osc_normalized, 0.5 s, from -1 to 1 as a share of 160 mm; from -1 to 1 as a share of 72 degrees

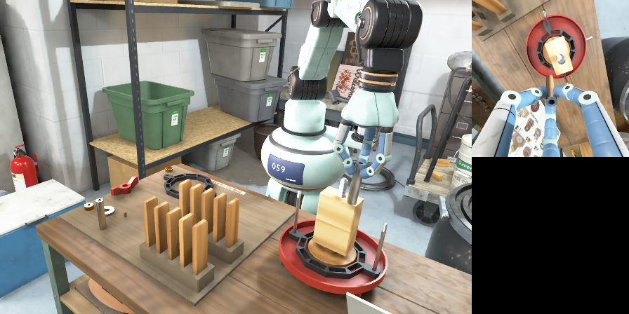R 507 366 284, 0 -1 -100, -59 81 -1, 12, tips 0 -13 146, 13 7 146, -12 7 146. Base. Camera 1120 529 549, -74 -54 -39, -60 80 4

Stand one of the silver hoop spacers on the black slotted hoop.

[-0.197, 0.355, -0.154, -0.003, 0.003, 0.075, 1.00, 0.000, 0.000, 0.000, 0.000, 0.000, 0.000, 0.000, 0.000, 0.000, 0.000, 0.000, 0.000]
